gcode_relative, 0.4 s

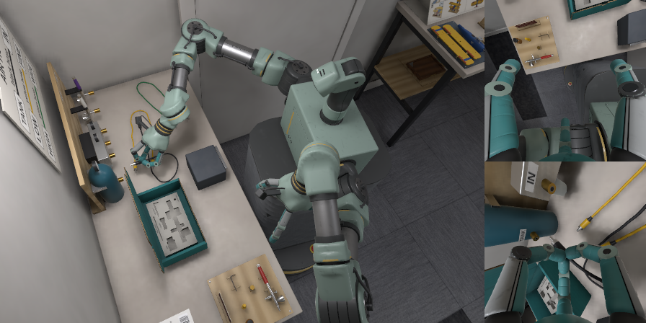R 600 -135 83, 62 24 -75, -76 -5 -65, 1, tips 0 -7 130, 9 3 134, -9 3 134. L 247 227 332, 17 1 -99, 44 -90 7, 142, tips 0 82 147, 71 -41 147, -71 -41 147. Base. Camera 474 484 1166, -17 -44 -88, -96 26 6

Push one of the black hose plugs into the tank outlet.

T1 G91 G1 X11.2 Y26.1 Z-1.9 A-0.2 B0.2 C0.3 S0.0
T2 G91 G1 X0.3 Y1.4 Z-0.3
